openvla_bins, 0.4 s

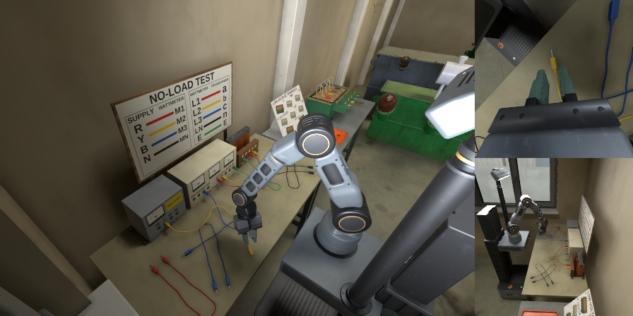R 47 311 884, 11 94 31, -94 20 -28, 22. Base. Camera 872, 2 -78 -62

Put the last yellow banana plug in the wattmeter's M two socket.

130 133 131 128 123 125 59 128 128 128
